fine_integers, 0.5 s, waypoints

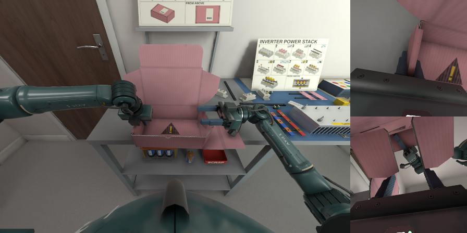R 441 -102 896, -2 100 0, -100 -2 3, 65. L 476 140 822, 40 0 -92, -5 -100 -2, 9. Base. Head 0 42. Camera 112 0 1183, 74 0 -67, 0 -100 0
44115,-10153,89556,-12104,12268,12429,6510,47636,14038,82181,-30626,766,-6364,921,0,0,0,-12,7318

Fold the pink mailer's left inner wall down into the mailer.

44145,-10135,89447,-12100,12274,12435,6510,45889,14448,81483,-30218,515,-5969,18,-3,2,1,15,7299
